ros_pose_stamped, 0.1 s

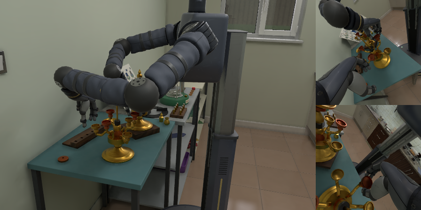R 304 21 219, 2 1 -100, -96 -29 -2, 34, tips 15 21 124, 24 69 125, 6 71 125, -10 42 56, -22 42 51. L 471 200 253, 0 0 -100, 24 97 0, 50, tips 15 -14 125, 24 -79 125, 6 -80 126, -10 -41 66, -22 -40 60. Base. Camera 223 1152 656, -2 -94 -33, -100 1 3
right_pose: {position: {x: 0.3040, y: 0.0207, z: 0.2193}, orientation: {x: -0.803, y: 0.596, z: -0.007, w: 0.010}}
right_gripper: {position: 0.0340}
right_thumb: {thumb_x: 0.0146, thumb_y: 0.0212, thumb_z: 0.1241}
right_index: {index_x: 0.0242, index_y: 0.0695, index_z: 0.1253}
right_middle: {middle_x: 0.0059, middle_y: 0.0708, middle_z: 0.1249}
right_ring: {ring_x: -0.0104, ring_y: 0.0418, ring_z: 0.0560}
right_little: {little_x: -0.0217, little_y: 0.0417, little_z: 0.0511}
left_pose: {position: {x: 0.4707, y: 0.2001, z: 0.2530}, orientation: {x: -0.123, y: -0.992, z: 0.001, w: 0.002}}
left_gripper: {position: 0.0503}
left_thumb: {thumb_x: 0.0151, thumb_y: -0.0141, thumb_z: 0.1247}
left_index: {index_x: 0.0236, index_y: -0.0790, index_z: 0.1252}
left_middle: {middle_x: 0.0061, middle_y: -0.0798, middle_z: 0.1258}
left_ring: {ring_x: -0.0099, ring_y: -0.0407, ring_z: 0.0663}
left_little: {little_x: -0.0216, little_y: -0.0395, little_z: 0.0597}
base: {forward: 0.0000, left: 0.0000, turn_left: 0.000}

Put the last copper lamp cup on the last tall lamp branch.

right_pose: {position: {x: 0.3042, y: 0.0198, z: 0.2151}, orientation: {x: -0.803, y: 0.596, z: -0.007, w: 0.010}}
right_gripper: {position: 0.0194}
right_thumb: {thumb_x: 0.0157, thumb_y: 0.0353, thumb_z: 0.1216}
right_index: {index_x: 0.0230, index_y: 0.0610, index_z: 0.1234}
right_middle: {middle_x: 0.0065, middle_y: 0.0642, middle_z: 0.1230}
right_ring: {ring_x: -0.0106, ring_y: 0.0420, ring_z: 0.0557}
right_little: {little_x: -0.0213, little_y: 0.0417, little_z: 0.0510}
left_pose: {position: {x: 0.4703, y: 0.2000, z: 0.2532}, orientation: {x: -0.123, y: -0.992, z: 0.001, w: 0.002}}
left_gripper: {position: 0.0508}
left_thumb: {thumb_x: 0.0152, thumb_y: -0.0140, thumb_z: 0.1247}
left_index: {index_x: 0.0237, index_y: -0.0789, index_z: 0.1252}
left_middle: {middle_x: 0.0061, middle_y: -0.0799, middle_z: 0.1257}
left_ring: {ring_x: -0.0099, ring_y: -0.0407, ring_z: 0.0664}
left_little: {little_x: -0.0214, little_y: -0.0395, little_z: 0.0598}
